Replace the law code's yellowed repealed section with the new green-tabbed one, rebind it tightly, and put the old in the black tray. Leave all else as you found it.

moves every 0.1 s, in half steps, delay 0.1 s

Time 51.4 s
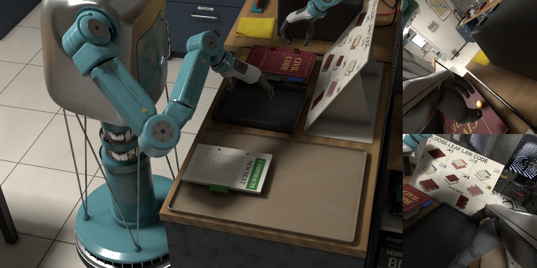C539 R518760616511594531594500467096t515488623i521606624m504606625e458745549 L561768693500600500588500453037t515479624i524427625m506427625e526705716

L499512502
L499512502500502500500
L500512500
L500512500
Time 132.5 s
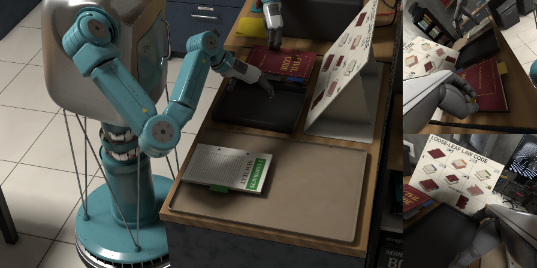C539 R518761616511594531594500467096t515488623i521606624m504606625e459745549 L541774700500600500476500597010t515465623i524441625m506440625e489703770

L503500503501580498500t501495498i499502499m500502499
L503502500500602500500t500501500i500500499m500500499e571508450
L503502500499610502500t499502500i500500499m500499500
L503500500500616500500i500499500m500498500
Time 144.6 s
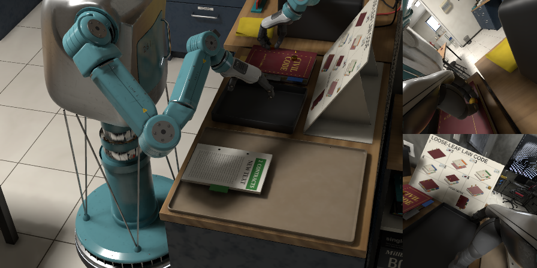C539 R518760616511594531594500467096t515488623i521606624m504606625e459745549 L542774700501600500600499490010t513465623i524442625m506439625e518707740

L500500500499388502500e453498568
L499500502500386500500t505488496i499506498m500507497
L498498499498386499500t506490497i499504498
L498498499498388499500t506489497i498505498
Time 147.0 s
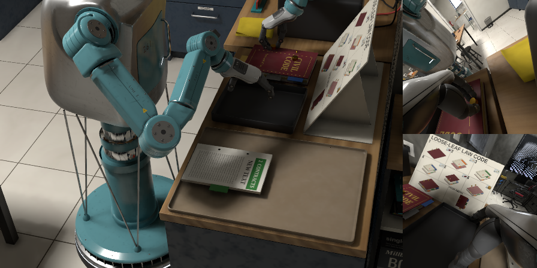C539 R518761616511594531594500467096t515488623i521606624m504606625e459745549 L542774700501600500600499508013t516468624i523440625m506438625e516707742

L497500500500408500500t500489497
L497498500500400500500t500492498i500504499m500502500
L497500500499400502500t502490497m500503499
L497500500499400502500t504491497e443486565
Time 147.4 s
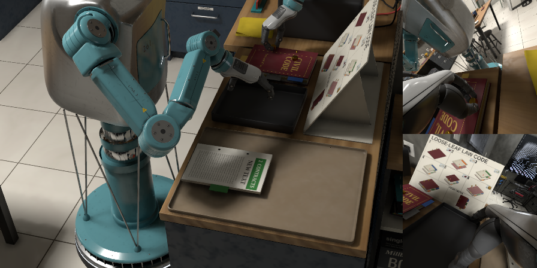C539 R518760616511594531594500467096t515488623i521606624m504606625e458745549 L542774700501600501581499558010t513466624i524442625m506440624e510707751

L497498500500400500500i499502499
L498498499498400499500t505491497i499503499m500505498
L498498499498400499500t504492498i499502499m500505498
L501498498498404499500
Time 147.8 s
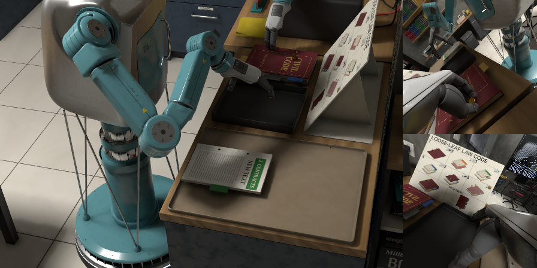C539 R518760616511594531594500467096t515488623i521606624m504606625e459745549 L541775701500600501521499598010t515465624i524443624m506438625e497704765

L503498500498424499500
L503496500498448499500i499501500
L503496500500468500500
L501494498499480502500t501493498
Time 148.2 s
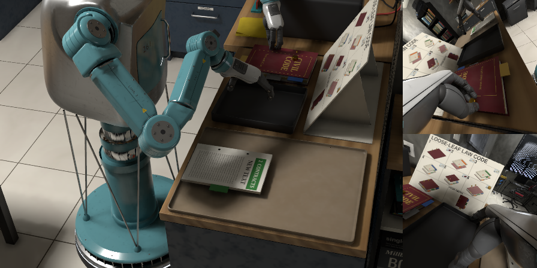C539 R518760616511594531594500467096t515488623i521606624m504606625e459745549 L541774700500600500466500594010t516465624i524442624m506438625e488703771

L503490500t501492497i500503499m500507497
L502488501500496500500t501490497
L500490500t501489497i499504499m500507497
L498492499t499498500i499500500m500502499
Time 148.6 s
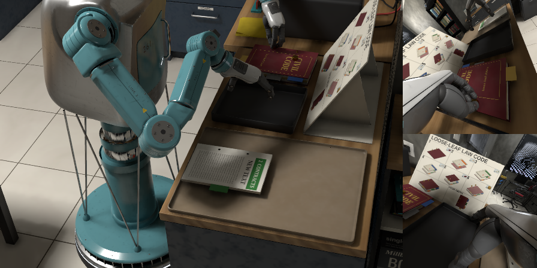C539 R518760616511594531594500467096t515488623i521606624m504606625e459745549 L542773700500600500457500590003t517460622i523444624m506440624e486702772

L498492499t499501500i500499500m500502499
Lt499500500
Lt499502500i501498500m500501500
Lt499506502i501497501m500499501
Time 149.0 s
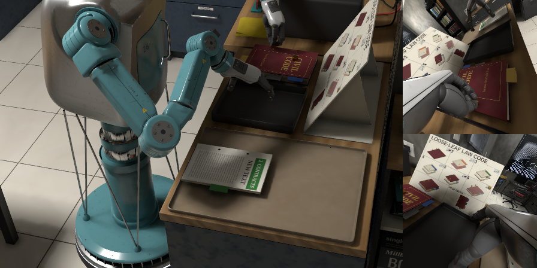C539 R518760616511594531594500467096t515488623i521606624m504606625e459745549 L542771700500600500457500590002t517460622i523444624m506441624e486702772

Lt499509502i501495501m500496501
hold
Lt500505501i500496501
Lt500504500i500496500m500497500
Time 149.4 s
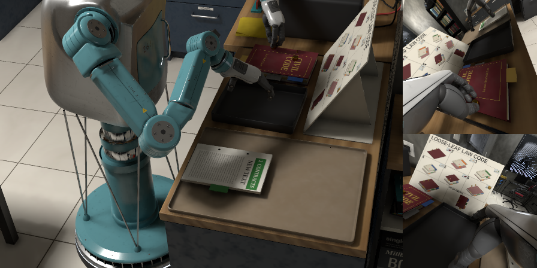C539 R518760616511594531594500467096t515488623i521606624m504606625e459745549 L542771700500600500457500590013t515467624i524439625m506438625e486702772

hold
Li500498500
Lt500503500i500498500m500497500
L500498500t500503500i500497500m500497500
L500496500t500503500
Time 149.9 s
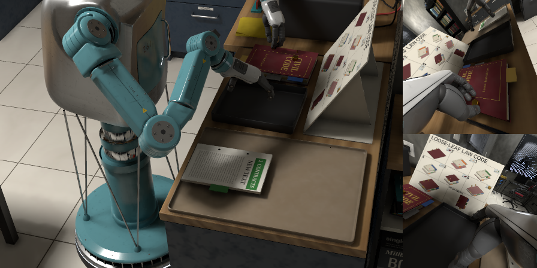C539 R518760616511594531594500467096t515488623i521606624m504606625e459745549 L541771700500600500457500590021t515471624i524435625m506435625e486702772

L499490502t500504500i500496500m500496500
L500484503
L500486503
L500494500
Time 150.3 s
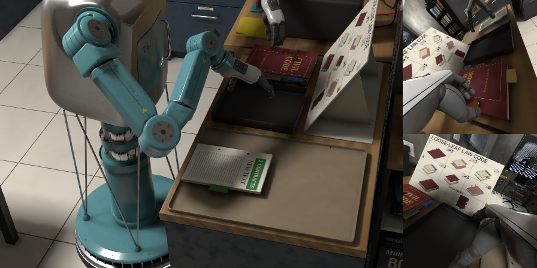C539 R518760616511594531594500467096t515488623i521606624m504606625e459745549 L541769701500600500457500590030t515475624i524431625m507431625e485701772

hold
hold
L503508500t500498500
L503514500498502499500t500494500i499502500m500502500
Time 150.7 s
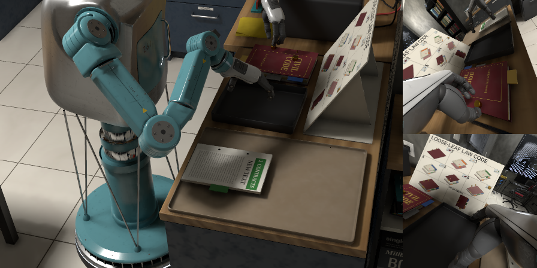C539 R518760616511594531594500467096t515488623i521606624m504606625e459745549 L541769701500600500457500590031t515476624i524430625m507430625e485701773

L504516498498506499500t500500501i499500500m500501500
L504514498500514500500t500496500i500502500m500502500
L501512498500522500500t500499500
L500512500500526500500t500496499i500501500
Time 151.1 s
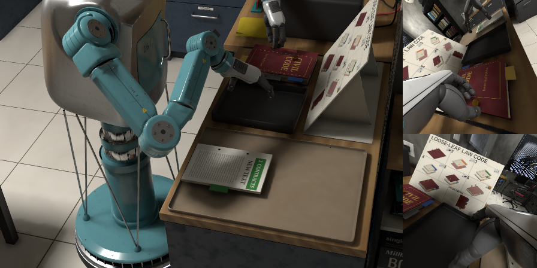C539 R518760616511594531594500467096t515488623i521606624m504606625e459745549 L542772700500600500464500593026t515473625i524432625m506431625e487702772

L500512500500528500500t501493498i500503499m500503499
L500510500500528500500t500496500i500504500m500504500
L500506500500518500500
Lt499505501i500503501m500503501
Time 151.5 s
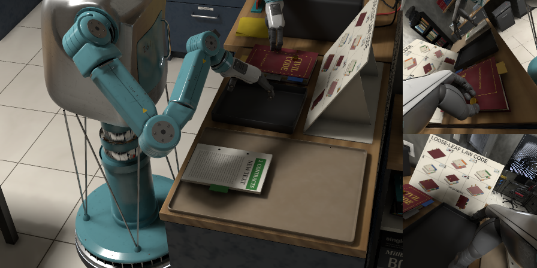C539 R518761616511594531594500467096t515488623i521606624m504606625e459745549 L542774700500600500483500599018t516468624i524435625m506435625e490703770

Li500504500m500504500
L500500500500502500500i500504500m500504500
Lt501493499i500501499m500501499
L502500501500498500500t500497500i500501500m500501500
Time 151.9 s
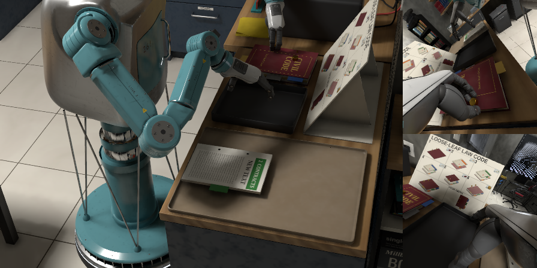C539 R518760616511594531594500467096t515488623i521606624m504606625e459745549 L542774700500600500485500599018t515472624i524439625m506439625e491704769

Lt500495500i500501500m500501500
Lt500497499i500502500m500502500
Lt501492497i499504498m500504498
Lt501488496i499506498m499506497
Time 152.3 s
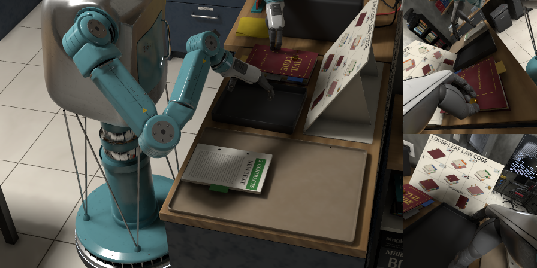C539 R518760616511594531594500467096t515488623i521606624m504606625e459745549 L542774700500600500484500599013t515467624i524440625m506440625e491704769

L500500500500508500500t501492498i499504499m500504499
L500502500502546501500t500498500i500501500m500501500e528498482
L500502500502586501500t500502501i500499501m500499501
L503500500500606500500t500503500i500498500m500498500
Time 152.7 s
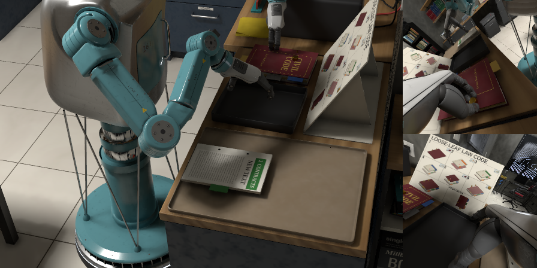C539 R518760616511594531594500467096t515488623i521606624m504606625e459745549 L542775701500600500506500600012t515467624i524440625m506440625e493704768

L501500498500610500500t500502500m500498500
L501500498500610500500e571508429
L501500498500610500500
L501500498500610500500i500499500m500499500
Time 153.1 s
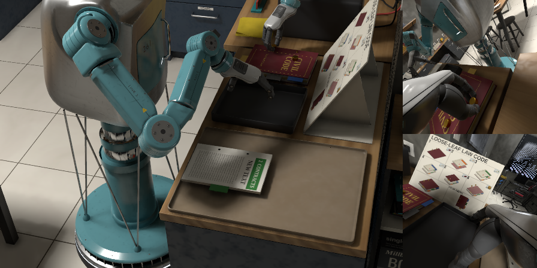C539 R518761616511594531594500467096t515488623i521606624m504606625e459745549 L543775700500600499576500564016t515469624i524438625m506438625e508706755

L500500500503610500500i500498500e548500431
L500500500503610500500m500499500
L501500498501610498500t500498500i500502500m500502500
L501502498501610498500t500499500i500500501m500501500e522490458
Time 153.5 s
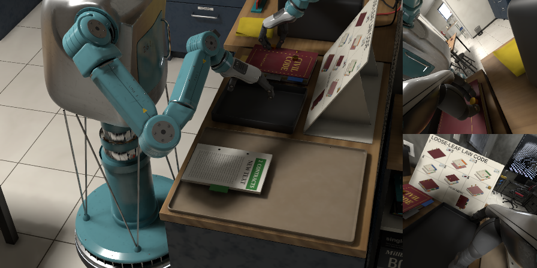C539 R518761616511594531594500467096t515488623i521606624m504606625e459745549 L542774700500600499599500489017t515469624i524437625m506437625e517707741

L501500498501594498500t500494499i500502500m500503499
L500498500503518500500t500498500i500503500m500502500
L500500500503436500500t500496499i500503499
L500502503500394500500t501492498i499504499m500504499e483508533
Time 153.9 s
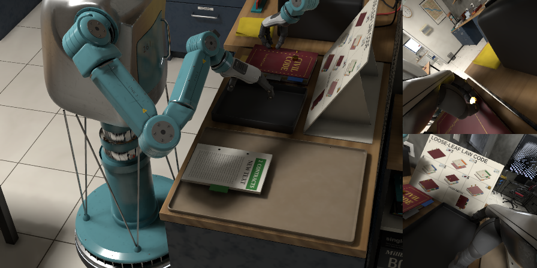C539 R518760616511594531594500467096t515488623i521606624m504606625e459745549 L542774700500600500589500454013t515467624i524439625m506439625e520705735

L500502503498386499500t502487496i499505498m500506497
L499500502500386500500
L499500502500386500500t504487496i499506498m499507497e457498566
L500500500500386500500i499505499
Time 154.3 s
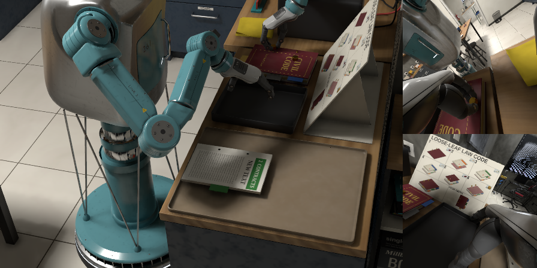C539 R518761616511594531594500467096t515488623i521606624m504606625e458745549 L543775700500600500594500535010t513465623i524441625m507440625e515707744

L499498502500386500500
L497498500498386499500t506488496m500505498
L497498500498388499500
L498498499498392499500t506489497
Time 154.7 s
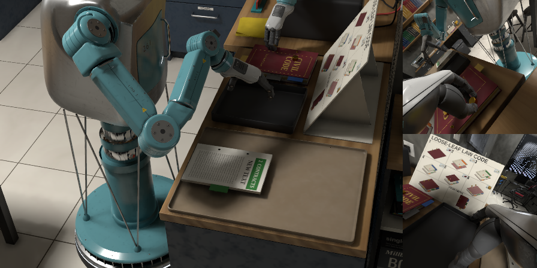C539 R518760616511594531594500467096t515488623i521606624m504606625e458745549 L543775701500600501537499593009t512465623i524441625m506440625e503706760

L498498499498400499500t506492498i499504499m500504499
L498498499498464499500t502497499i500501499m500502499
L501498498497546500500t498500500i500499501m500500499e530500480
L504500498499592502500t498501500i500498500m500500499
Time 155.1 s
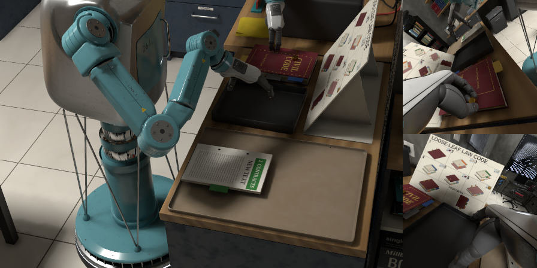C539 R518760616511594531594500467096t515488623i521606624m504606625e458745549 L542775701500600501494499600010t514465624i524441625m506439625e491704769

L503498500499606502500t498501500i500497500m500499500
L498498499500610500500t499501499m500498500e571512434
L500500497500610500500
L501500498500608500500
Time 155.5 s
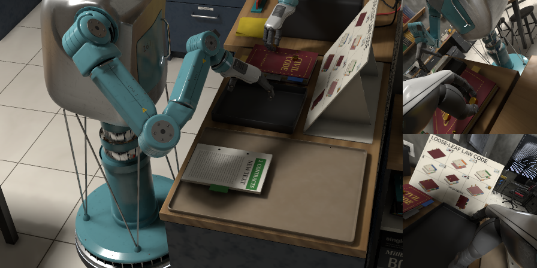C539 R518760616511594531594500467096t515488623i521606624m504606625e458745549 L543774700501600500565500576015t513468624i524438625m506438625e505706758

L500500500502608501500e556502427
L500500500502610501500
L501498498503610500500t502502501m500499501
L500500500503610500500e528492448
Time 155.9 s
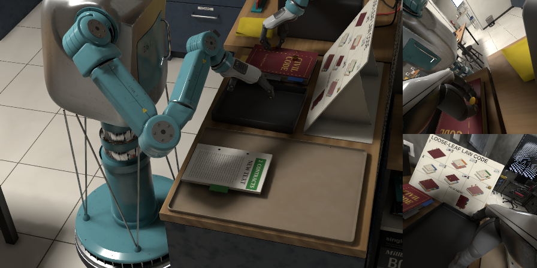C539 R518761616511594531594500467096t515488623i521606624m504606625e459745549 L543775700500600499600500507015t513468623i524438625m506437625e516707743

L500500500503606500500t503498500i499502500m500501500
L498500499502546501500t502491498i499504499m500504498
L500500500502460501500t502486496i499507498m500506497
L500500503500408500500t501489497i499506498m500505498e483504533
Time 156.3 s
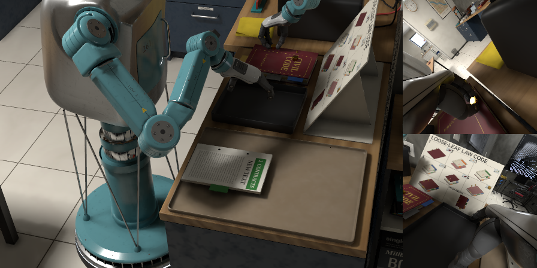C539 R518761616511594531594500467096t515488623i521606624m504606625e458745549 L543775700500600500592500460012t515466623i524439625m506439624e520706735

L499500502500394500500t501492497
L499498502500390500500t503490497m500504499
L499498502500390500500t505490497e457498566
L499500502500392500500i499506498
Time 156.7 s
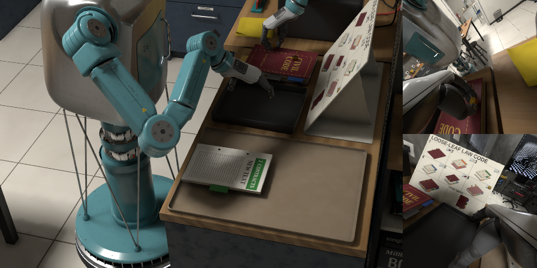C539 R518761616511594531594500467096t515488623i521606624m504606625e458745549 L543775700500600500593500536010t512465623i524440625m506440624e515707744

L499500502500392500500t506489497m500504498
L497498500500392500500t505491498i499505499m500504499
L497498500498392499500t505491498
L498498499498396499500t505493499i499502500
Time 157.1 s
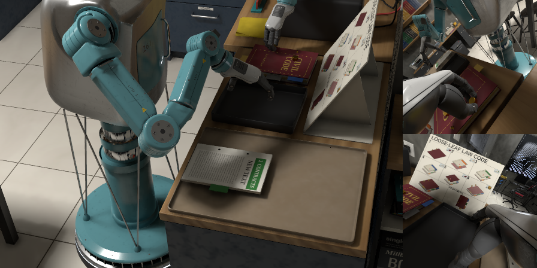C539 R518760616511594531594500467096t515488623i521606624m504606625e458745549 L542775701500600501539499592010t513465623i524442625m507439625e503706759

L501500498498400499500t504493498
L501500498497414500500
L501496498497438500500
L501494498498460499500t502492498i499503499m499506498
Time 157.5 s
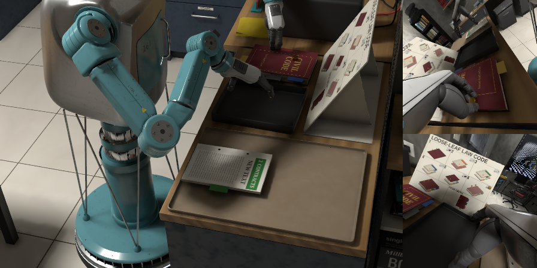C539 R518760616511594531594500467096t515488623i521606624m504606625e458745549 L542775701500600501474499596010t516465624i524442625m507439625e490703770

L503494500498474499500t502490497i499504499m499507497
L501492498497486500500t502488497
L500490500500494500500t502487496i499505498m500507497
L499490502t501490497i499504499m500505498
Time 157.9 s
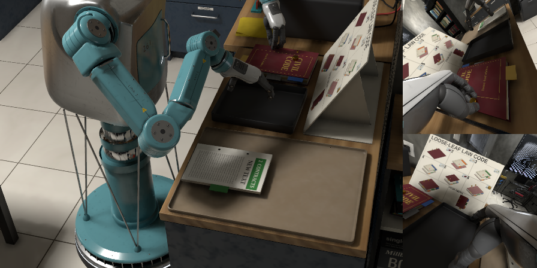C539 R518760616511594531594500467096t515488623i521606624m504606625e458745549 L542773700500600499458501591009t517465624i524441625m506440625e487703772

L499492502t499494498i499503499m500504499
L500494500
Lt499495498m500504498
Li499502499m500503498
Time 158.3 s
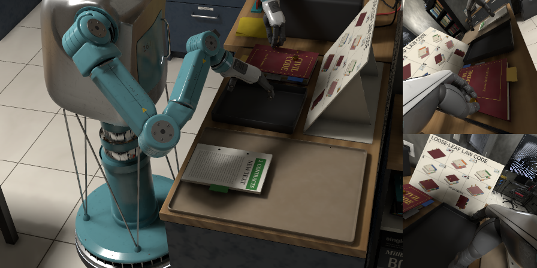C539 R518760616511594531594500467096t515488623i521606624m504606625e458745549 L542772700500600500458500591010t517466624i524441625m506440625e486702772

Lt499495499
Lt499492498i500503499m500504498
L497500495500494500500t499491497
L494500485500482500500
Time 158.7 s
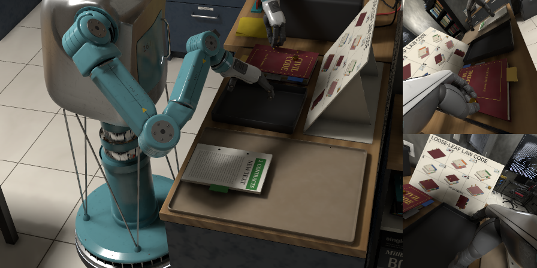C539 R518760616511594531594500467096t515488623i521606624m504606625e458745549 L542772700500600500457500590010t516466624i524441625m506440624e486702772

L491500477500474500500i499503499m500505498
L489502473500470500500t499492498
L489502473499468502500t499491498i499504499
L489500473499468502500t499490497m500506498e514498493
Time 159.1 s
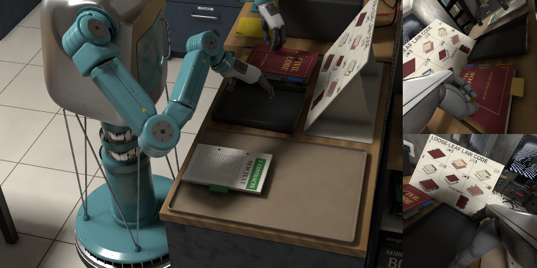C539 R518760616511594531594500467096t515488623i521606624m504606625e458745549 L540772695500600500441500581010t516465624i524441625m506440625e487702772

L492500475500470500500t499488496i499505498m500507497
L494504479500474500500
L494512485500482500500t500490497i499504499m500507497
L496514492t499492498i499502500m500506498
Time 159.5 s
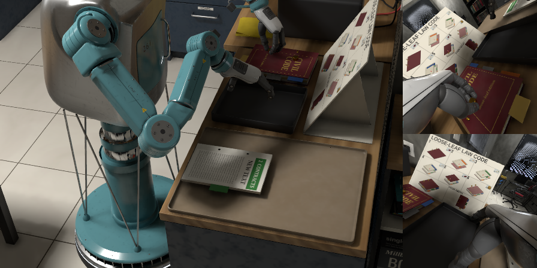C539 R518760616511594531594500467096t515488623i521606624m504606625e458745549 L539773691500600500426500567009t516465624i524442625m506440625e490703770

L498512499t500496499i500501500m500503499
Lt500499500i500501500m500501500
Lt500501500i500500499m500499500
Lt500501500i500499500m500498500
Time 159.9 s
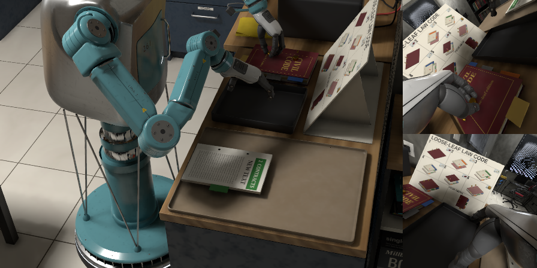C539 R518760616511594531594500467096t515488623i521606624m504606625e458745549 L538775690500600500425500566011t516466624i524441625m506439625e491704769

L500494500t500499499i500500499m500500499
L500484500t500499500i500499500
L500478500t500504500i500494500m500496500
L500474500t500509500i500489500m500491500
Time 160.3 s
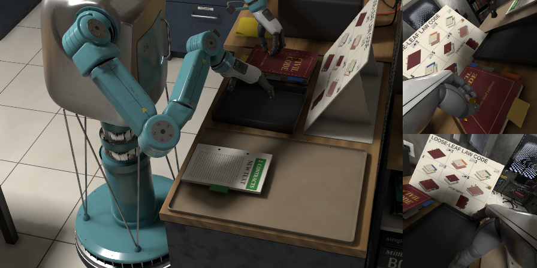C539 R518760616511594531594500467096t515488623i521606624m504606625e458745549 L538773690500600500425500566013t516467624i524440625m506438625e490703769

L500478500t500509499i500492500m500491500
Lt500505500m500496500
hold
Lm500501501
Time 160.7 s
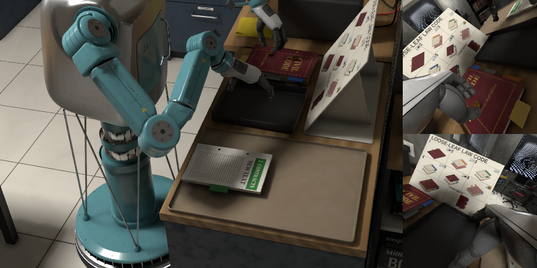C539 R518761616511594531594500467096t515488623i521606624m504606625e458745549 L538769690500600500425500566030t515476624i524431625m506430625e489702770

hold
Lt500501500i500498501m500502500
Lt499508502i498489503m499510494
Lt499521502i496476502m499522477
Lt500530500i495470499m500522463
Lt500528497i494476496m501512461
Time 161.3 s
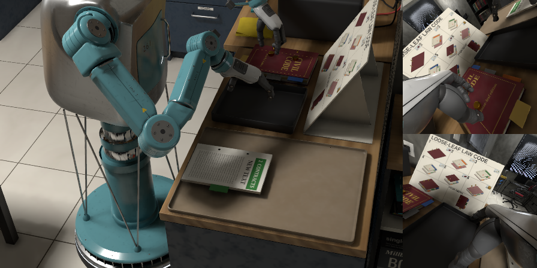C539 R518760616511594531594500467096t515488623i521606624m504606625e458745549 L538769690500600500425500566044t514490627i522413628m505448610e489702770

Li495487496m501503476
Lt500507498m501502490
Lm500502494
Lt501501500
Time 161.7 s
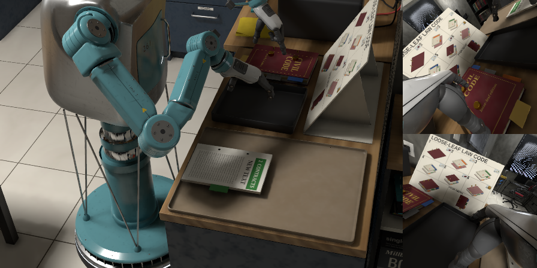C539 R518760616511594531594500467096t515488623i521606624m504606625e458745549 L538769690500600500425500566071t515512623i516395624m506456578e489702770

hold
hold
Ri499500500m500495500
Ri497500500m500471496
Ri495500500m501447477
